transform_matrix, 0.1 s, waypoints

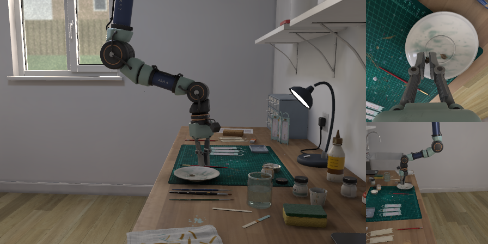R 28 -232 60, -4 -11 -99, -78 63 -4, 8. Base. Camera -1087 -595 377, 92 36 -15, 37 -93 0
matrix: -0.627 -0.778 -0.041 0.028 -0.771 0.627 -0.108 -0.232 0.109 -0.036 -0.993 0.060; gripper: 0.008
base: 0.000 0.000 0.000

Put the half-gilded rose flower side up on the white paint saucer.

matrix: -0.548 -0.835 -0.051 0.022 -0.827 0.550 -0.116 -0.232 0.125 -0.021 -0.992 0.057; gripper: 0.006
